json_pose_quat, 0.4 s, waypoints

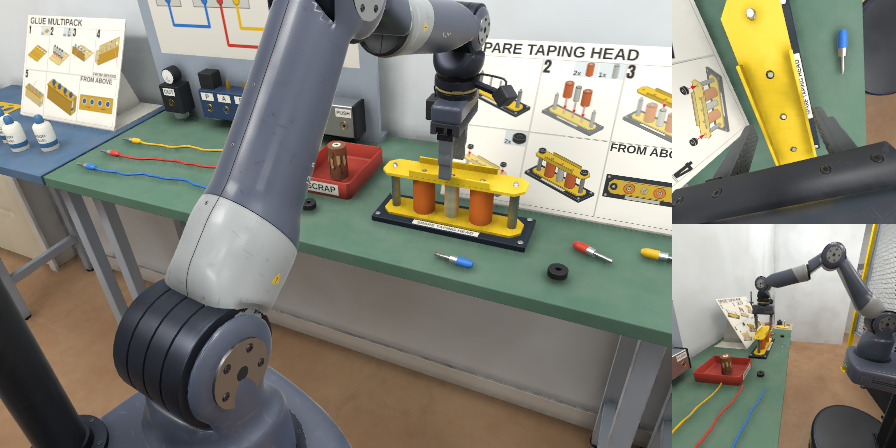R 625 90 124, -1 2 -100, -96 -28 1, 67. Camera -81 -358 565, 57 61 -56, 68 -72 -9
{"arm": {"position": [0.625, 0.090, 0.124], "rotation": [0.006, -0.800, 0.599, 0.012], "gripper": 0.067}}

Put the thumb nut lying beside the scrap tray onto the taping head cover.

{"arm": {"position": [0.589, 0.163, 0.145], "rotation": [0.006, -0.919, 0.395, 0.006], "gripper": 0.046}}
